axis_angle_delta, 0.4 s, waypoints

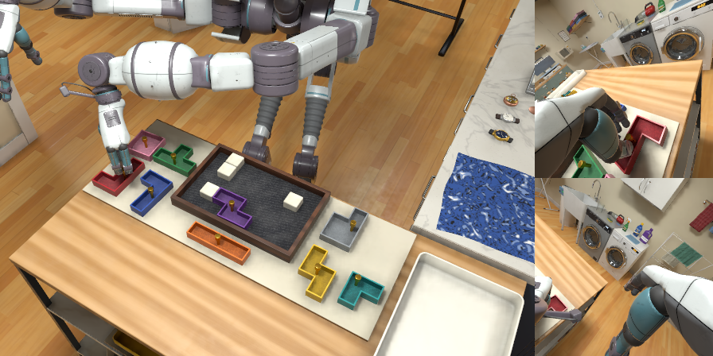R 714 -529 317, 0 0 -100, 100 0 0, 119, tips 21 -14 152, 30 130 154, 6 130 155. L 718 -314 79, -1 0 -100, -76 -64 1, 26, tips 21 -35 153, 33 -82 154, 9 -81 154. Base. Camera 1501 301 1092, -63 -16 -76, -27 96 2

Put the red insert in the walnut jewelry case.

right position: 0.1 0.0 0.0; thumb: 0.0 0.0 0.0; index: 0.0 0.0 0.0
left position: 0.1 0.0 -2.1; gripper: 1.3; thumb: 0.1 -0.7 0.0; index: 0.0 0.8 0.0; middle: 0.0 0.7 0.0
base: 0.0 0.0 0.0
